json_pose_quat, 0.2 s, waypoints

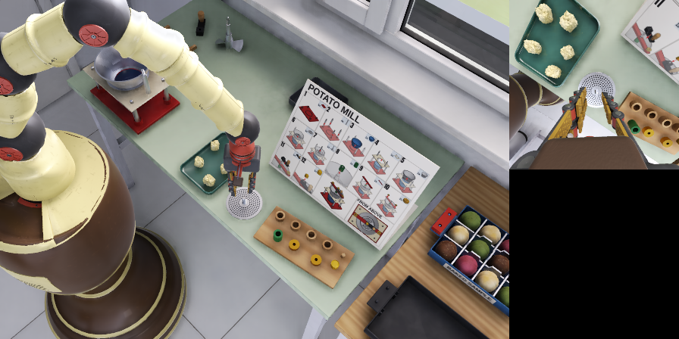R 227 -471 84, 0 3 -100, 25 -97 -2, 32. Base. Camera -400 -725 1254, 50 17 -85, 33 -94 0
{"arm": {"position": [0.227, -0.471, 0.084], "rotation": [0.013, -0.992, -0.128, -0.003], "gripper": 0.032}, "base": [0.000, 0.000, 0.000]}

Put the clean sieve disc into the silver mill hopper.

{"arm": {"position": [0.222, -0.478, 0.080], "rotation": [0.002, -0.992, -0.129, 0.000]}}
